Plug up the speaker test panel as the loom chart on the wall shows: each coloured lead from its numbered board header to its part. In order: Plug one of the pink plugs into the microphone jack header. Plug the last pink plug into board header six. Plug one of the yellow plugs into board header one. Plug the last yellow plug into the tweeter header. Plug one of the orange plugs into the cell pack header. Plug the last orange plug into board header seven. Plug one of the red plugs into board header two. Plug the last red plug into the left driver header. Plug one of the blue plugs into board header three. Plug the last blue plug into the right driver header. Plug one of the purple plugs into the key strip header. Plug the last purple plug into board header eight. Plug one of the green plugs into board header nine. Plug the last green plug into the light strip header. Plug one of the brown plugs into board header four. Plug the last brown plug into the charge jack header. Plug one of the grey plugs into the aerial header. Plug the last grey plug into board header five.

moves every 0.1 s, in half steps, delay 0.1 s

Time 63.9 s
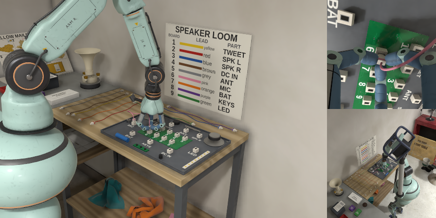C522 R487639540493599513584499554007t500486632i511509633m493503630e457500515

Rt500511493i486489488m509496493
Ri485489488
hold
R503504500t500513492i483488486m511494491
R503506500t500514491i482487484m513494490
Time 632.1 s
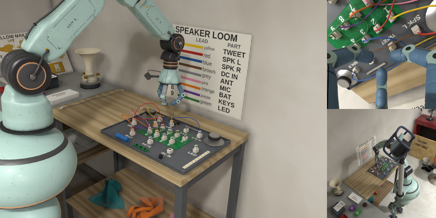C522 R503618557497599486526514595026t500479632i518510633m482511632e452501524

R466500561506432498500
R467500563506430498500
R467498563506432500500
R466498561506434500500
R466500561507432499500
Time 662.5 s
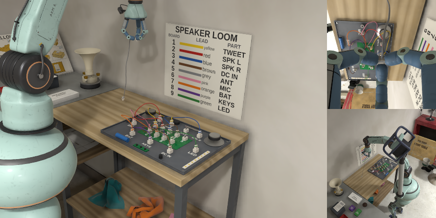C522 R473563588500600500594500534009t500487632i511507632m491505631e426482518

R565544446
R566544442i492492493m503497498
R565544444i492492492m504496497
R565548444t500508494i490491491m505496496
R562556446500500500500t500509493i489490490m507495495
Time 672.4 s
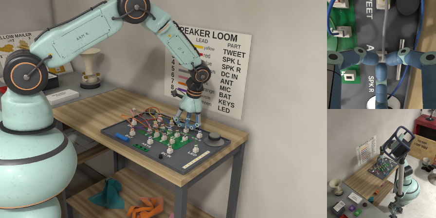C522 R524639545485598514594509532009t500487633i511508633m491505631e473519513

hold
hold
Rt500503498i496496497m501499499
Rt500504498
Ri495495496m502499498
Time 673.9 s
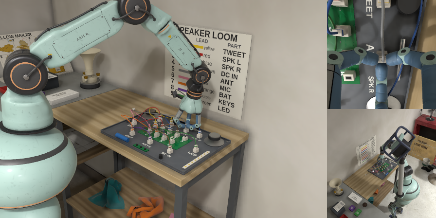C522 R524639544485598514594509532007t500487633i511508633m494504629e474519513

R503504497505500506500
R505506496507500508500
R502506496507500508500
R502506496505500506500
R503506495505500506500
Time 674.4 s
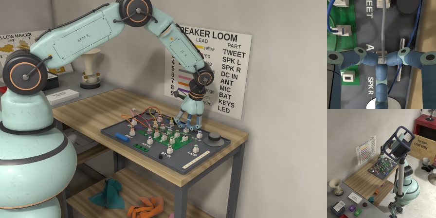C522 R524639544481596518593513533007t500487633i511509633m495504629e475521511

hold
hold
hold
hold
Rt500508496i490493493m503497498
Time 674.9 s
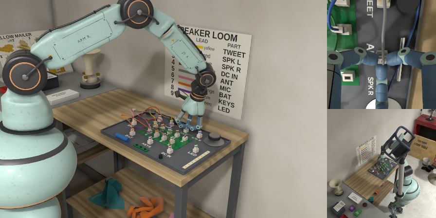C522 R524639544479596520593513533007t500487633i511509633m495504629e476522511

Rt500510494i487491490m506496495
R502506499
Rt500511493i486490489m507495494
R503506497
hold
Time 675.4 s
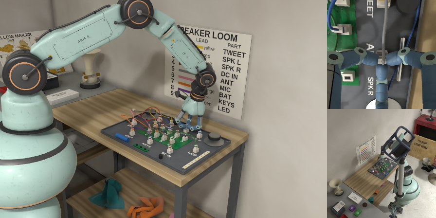C522 R524639544479596520593514534006t500487633i512508633m495504629e476522511

hold
R502508499
hold
hold
R502506499
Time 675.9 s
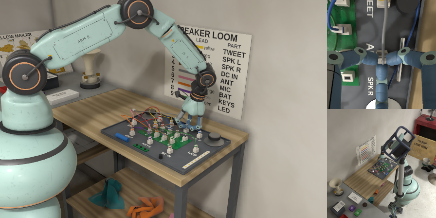C522 R524639544479596520593514533006t500487633i512508633m495504629e476522511

hold
R500504500
hold
hold
R499506498
R499508498
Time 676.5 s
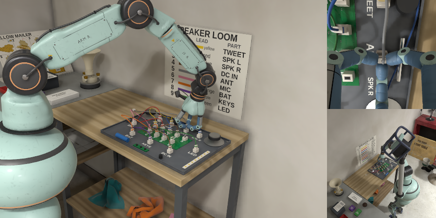C522 R524639544479596520593514533006t500487633i512508633m495504629e476522511

hold
hold
hold
R502508499
R502510499
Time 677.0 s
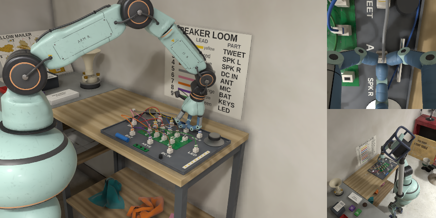C522 R524639544479596520593513533006t500487633i512508633m496503628e476522511

R500510497
R500510497
R502510496
R502512496
hold
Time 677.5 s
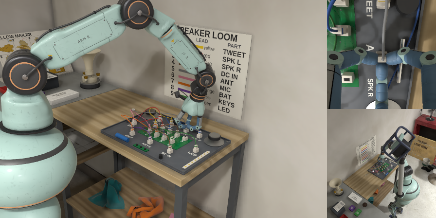C522 R524640544479596520593513533005t500487633i512508633m497503627e476523511

Rm504497497
hold
hold
hold
Rt500510493i487492490m502498499
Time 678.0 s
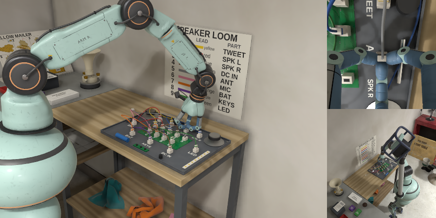C522 R524640544479596520593513533004t500487634i512508633m498502626e476523511

R503506497t500509494i488492491m501499500
R502504499i488493492m501499501
R502502499i489493493m500499501
R500498500t500508495
R498494501
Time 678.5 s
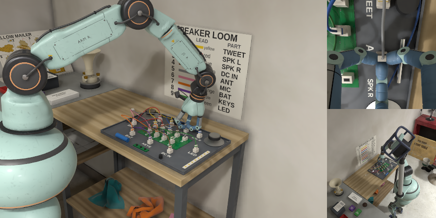C522 R524640544479596520593514533005t500487634i512508634m497502627e476522511

R497490503
R497484503i491494493m500499501
R497480503t500506496i493494494m499500502
R498480501
R500486500
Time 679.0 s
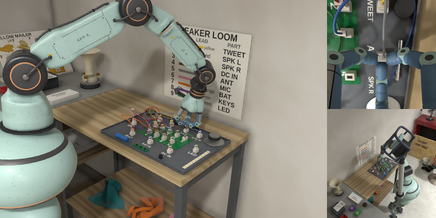C522 R523635545479596520593514533005t500487634i511508634m496503628e474519511

R500496500
hold
hold
R500478500
R501454502
R504430507
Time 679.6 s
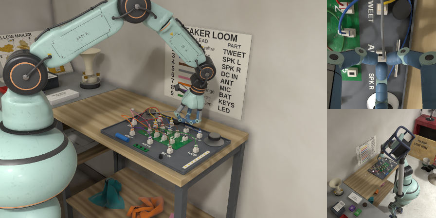C522 R524630545479596520593514533005t500487634i511508634m495503629e473516510

R506418516499500498500
R516422537493502492500
R527438556487502488500
R539470572484502485500
R547502578481502482500
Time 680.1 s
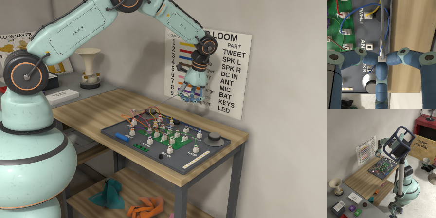C522 R530612556487598512595509531005t500487634i511508634m495503629e468512516

R547534573480502480500m502499498
R541558560482502479500t500507496i492494494
R530578538482502479500i491493493m503498497
R519594518482500479500m503498498
R510598505487500482500
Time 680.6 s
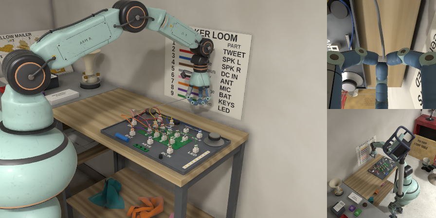C522 R540629569505600494596497529005t500488634i511509634m496503628e471531529

R506590500492500488500
R503572497
R502548499
R500524500i493493494m501499500
Rt500505497i494494496m500500501
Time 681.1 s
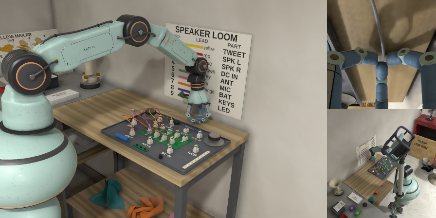C522 R541645569510599491595493530005t500488634i511509634m496503628e472541532

hold
hold
Rt500504497i495495496
Rt500501499i498498499
Rt500499500i501501500m499501500
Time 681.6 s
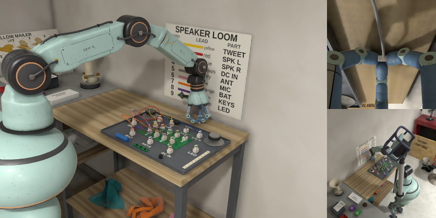C522 R541645569510599491595493530005t500487634i511509634m496503628e472541532

Rt500497500i503502500m497502500
Rt500495500i505502500m495503500
Rt500491499i508503498m490505502
Rt500494499i505501499m490505504
Rt500497499i503500499m492504504
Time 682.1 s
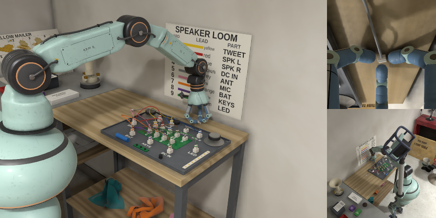C522 R541645569510599491595493530022t500479633i518512633m487507630e472541532

Rt500500499
hold
Rt500501500m498501501
Ri500499499
hold
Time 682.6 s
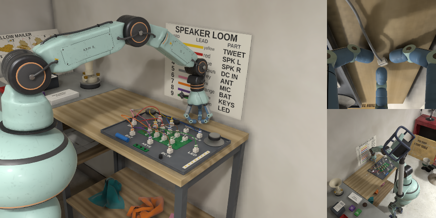C522 R541645569510599491595493530025t500479633i518511633m483510633e472541532

hold
hold
R500498500
R500494500
R500488500
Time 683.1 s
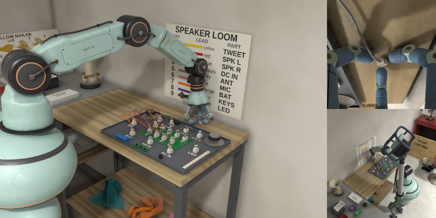C522 R541645569510599491595493530025t500480633i518510632m482510633e472540532

R498482501500502500500
R494482505503510503500
R489488509505516506500
R491490511505518506500
R492490509504516505500
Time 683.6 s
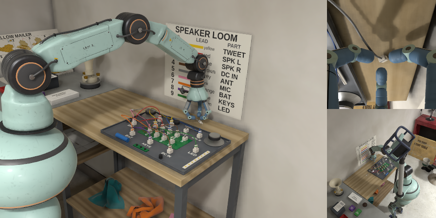C522 R539641571507600493598495520025t500480633i518510632m482510633e472538532

R494494505503510503500
hold
R500500500
hold
R500500500500496500500
R503498497500480500500
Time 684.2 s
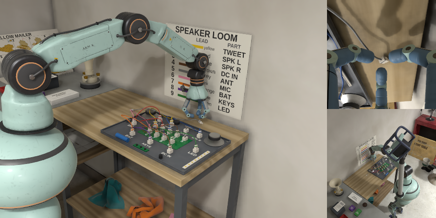C522 R538640572505600494599496516025t500480633i518510632m482510633e472538532

R505494493500462500500
R506494492500452500500
R508496491500446500500
R506502492500446500500
R506504492500446500500
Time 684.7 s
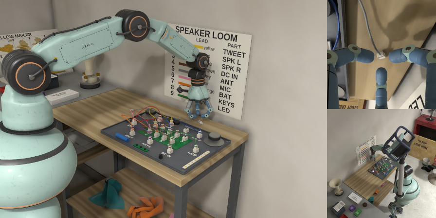C522 R540639570507600497582496557025t500480633i518510632m482510633e472535530

R506506492500452500500
R505506493498460501500
R503504497500478500500
R501502502500494500500
hold
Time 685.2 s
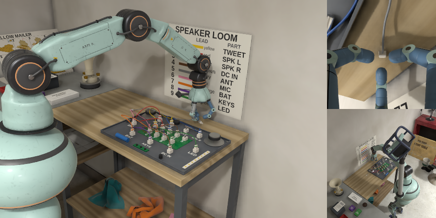C522 R541640569508600499562496578025t500480633i518510632m482510633e473535529

R500500500
R500502500
R498510501
R497520503
R498526501
R500526500502500499500
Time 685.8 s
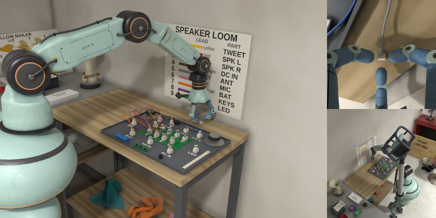C522 R541643569507600498562497578025t500480633i518510632m482510633e473538530

R500516500
R499508498
hold
R500504500
hold
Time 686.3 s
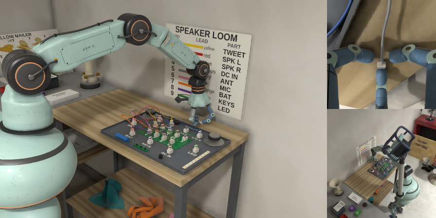C522 R541646569508600499562496578025t500480633i518510632m482511633e473539530

hold
R500502500
hold
hold
R500500500
R503498500
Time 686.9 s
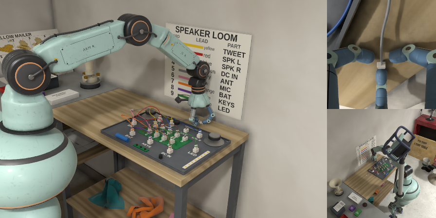C522 R541647569508600499562496578025t500480632i518510632m482510633e473539530

R507498499
R507498499
R504500499
hold
hold
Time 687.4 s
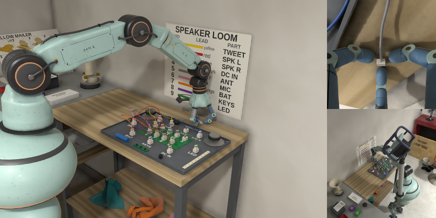C522 R542646569508600499562496578025t500480633i518510632m482510633e474540529

hold
R502498499
R502496499
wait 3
Rt500505500i496498501m505497500
hold
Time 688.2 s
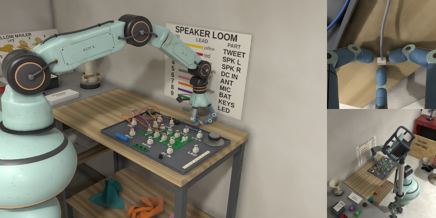C522 R542646569508600499562496578025t500480633i518510632m482510633e474540529

Rt500505500i496498500m505497500
Rt500504500i495497500m505497500
Rt500504500i495497500m505497500
Rt500499499i499500499m501500499
Rt500502498i496498496m505498496
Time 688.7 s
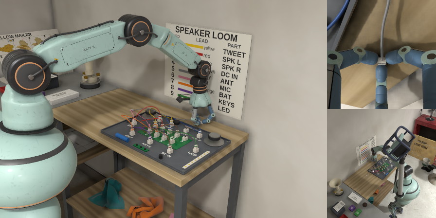C522 R542646569508600499562496578012t500486633i513507634m488507634e474539529

R500502500t500505496i492495493m508496493
Rt500508495i490494492m509494493
Rm507495495
Rt500506496m506496496
Ri492494494
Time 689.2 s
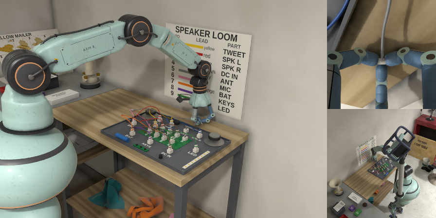C522 R542646569508600499562496578008t500487631i511507631m491505630e474540529

hold
Ri492493494
hold
R500500500
R500496500
R500492500
R500488500
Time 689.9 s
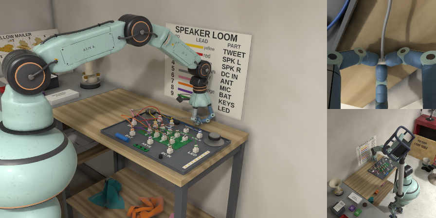C522 R542645569508600499562496578008t500487631i511507631m491505631e474539529

R500482500
R500476500
R500478500
Ri493492494m505496496
hold
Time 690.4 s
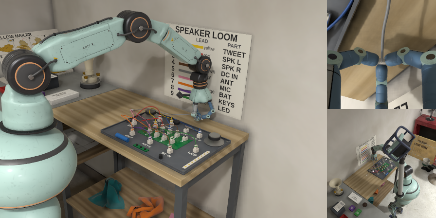C522 R542640569508600499562496578008t500487631i511507631m491505631e473536529

hold
hold
R500478500
R500456500500502503500
R499434498501510504500
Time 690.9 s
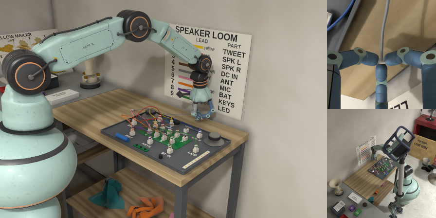C522 R542637569508600499562496578008t500487631i512507631m491505631e472533528

R496422495502520509500
R492416491502528511500
R487422485503532513500
R474434470505534515500
R461452455505532515500
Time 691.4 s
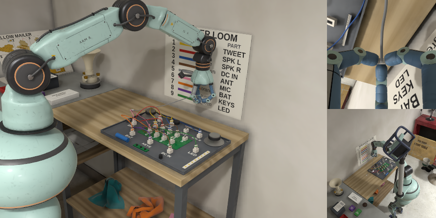C522 R540617566499600501579500562008t500487631i512506631m491505631e470522523

R451472444506532513500t500507496i493492494m504496497
R445490439507534515500
R447510442508532512500
R450530448506528510500
R464554462505518509500
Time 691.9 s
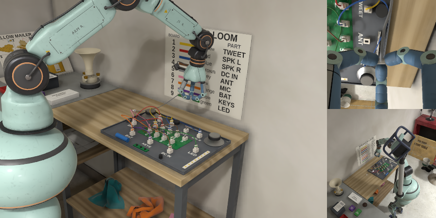C522 R526613551489599510593507535008t500487631i512506631m491505631e464507513

R479568479502508506500
R492562491
R499544498
R500524500
hold
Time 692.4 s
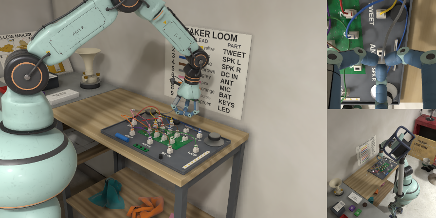C522 R521628547486598512595510530008t500487631i512506631m491505631e468511514

Rt500507495i493491494m503497498
hold
R498502501t500506496i494492494m502497498
R496516501t500505497i495493495m501498499
R496532501500502497500t500504497i495493496m500499500
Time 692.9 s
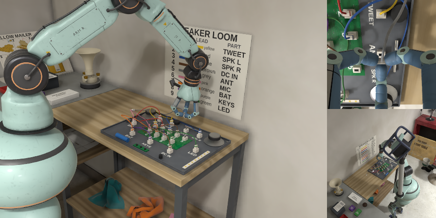C522 R521628547487598512595509530008t500487631i512506631m491505631e468512514

R496544501i496494496m499499500
R497546503t500503498i497496497m498500501
R498542501t500502499i498497498
R500532500m498501501
R502518499t500503498
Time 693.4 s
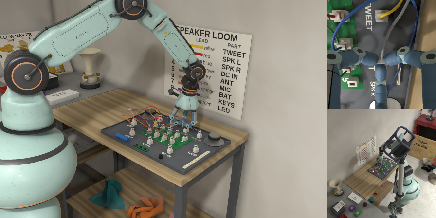C522 R520640547488598512595508529010t500486631i512506632m490505632e471518516

R505506496
R506502495499500498500t500502499i498498499m501501500
R505500496497500497500m501501499
R505498496497500497500
R503498495497500497500i497497498m501500499
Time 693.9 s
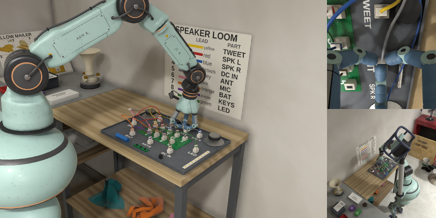C522 R521641547489599511595507529010t500486632i512507632m491505631e472518516

R505496496497500497500t500501499i498498498m500500501
R505496496497500497500
R505496496496500495500i498498499
R505498496496500495500
R503498497497500497500
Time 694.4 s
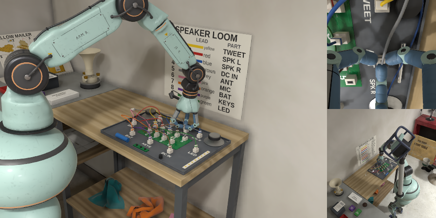C522 R523640545492599508596505529011t500485632i513507632m491505631e471517516

R503498497497500497500
R502500499497500497500
R500500500
R498500501
R497498503
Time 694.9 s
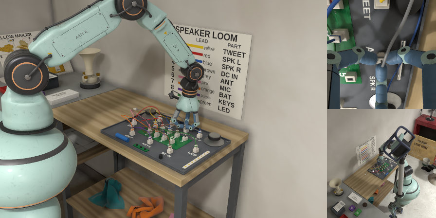C522 R523640545495600506596503529011t500485632i513507633m491505631e470516516

R495494504
R497492503
R502490499
R506490495
R506492495
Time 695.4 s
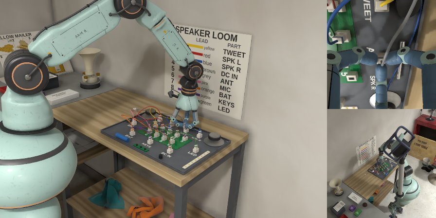C522 R523638545495600506596503529010t500485632i512507632m491505631e470515516

R505496493
R505498493
R506498495
hold
R502500499
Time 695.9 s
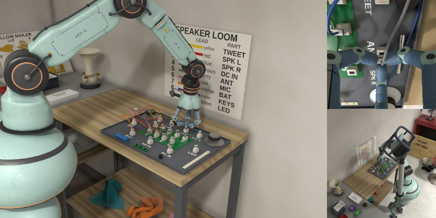C522 R524637544495600506596503529010t500485632i512507632m491505631e470515515

hold
hold
R502500499505500509500t500503499i498497498m501499499
R503500500512500516500
R506502500514498519500
R504504499514498517500
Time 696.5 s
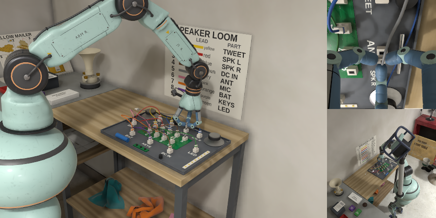C522 R525637544487598512595509529009t500486632i512507632m491505631e473519513

R502504499509500511500
R500504500
hold
hold
hold
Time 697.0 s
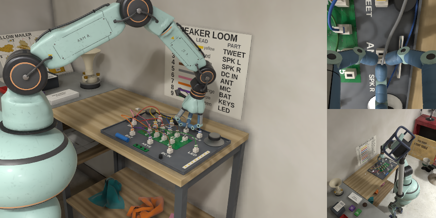C522 R525638544480597517594514530009t500486632i512507632m491505631e475521512

R498500501
R497500503
hold
R500502500
hold
R500502500
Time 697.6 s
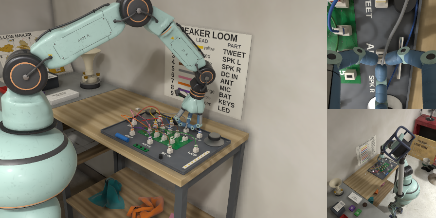C522 R524638544480597517594514530009t500486632i512507632m491505631e475521512

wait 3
R499502498
hold
R500502500
R500502500
R500504500
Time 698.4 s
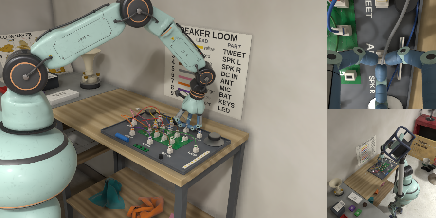C522 R524639544480597517594514530009t500486632i512507632m491505631e475521512

hold
hold
Ri497498498
hold
hold
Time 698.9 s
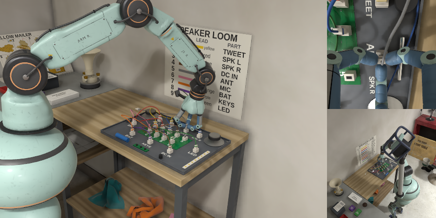C522 R524639544480597517594514530009t500486632i512507632m491505631e475521512

hold
R498500501
hold
hold
hold
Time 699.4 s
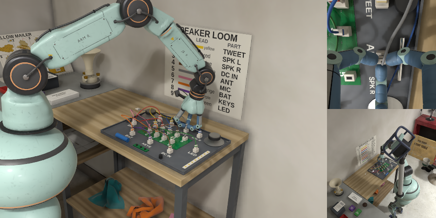C522 R524639544480597517594514530009t500486632i512508632m491505631e475521512

hold
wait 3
R501498502
hold
hold
hold
